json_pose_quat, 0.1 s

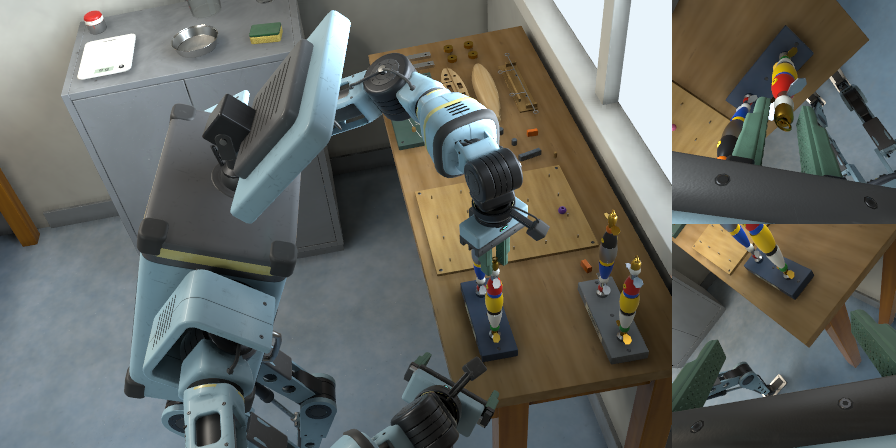R 419 -276 1070, 27 75 -60, 83 -50 -26, 110. L 503 -61 1098, 0 1 -100, -81 -58 -1, 25. Base. Camera 392 -972 2126, -12 71 -70, 99 1 -15
{"right": {"position": [0.419, -0.276, 1.070], "rotation": [0.313, -0.806, -0.390, -0.317], "gripper": 0.110}, "left": {"position": [0.503, -0.061, 1.098], "rotation": [0.006, -0.889, 0.458, 0.002], "gripper": 0.025}, "base": [0.000, 0.000, 0.000]}

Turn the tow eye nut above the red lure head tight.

{"right": {"position": [0.418, -0.276, 1.071]}, "left": {"position": [0.503, -0.061, 1.100], "rotation": [0.006, -0.970, 0.242, -0.002]}}
